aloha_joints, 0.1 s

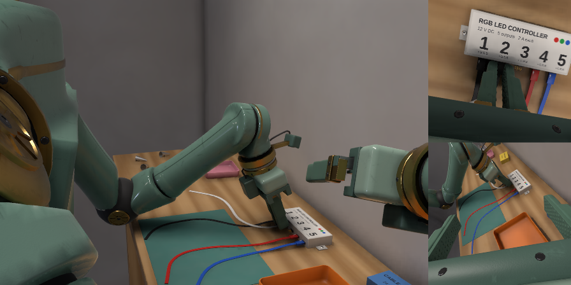R joints 48 35 -21 119 -111 84 -40, 484 -77 218, 14 92 -37, 95 -23 -22, 110. L joints 35 19 -15 115 75 -140 -104, 534 240 20, 36 -1 -93, 0 -100 1, 9. Torso joints 224. Camera 184 -483 403, 28 92 -27, 96 -29 0
[0.610, 0.338, -0.258, 1.998, 1.303, -2.445, -1.810, 0.08, 0.835, 0.603, -0.364, 2.072, -1.931, 1.468, -0.697, 1.00, 0.224]

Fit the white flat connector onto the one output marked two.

[0.599, 0.344, -0.259, 2.016, 1.281, -2.421, -1.822, 0.00, 0.835, 0.603, -0.364, 2.072, -1.931, 1.468, -0.697, 1.00, 0.224]
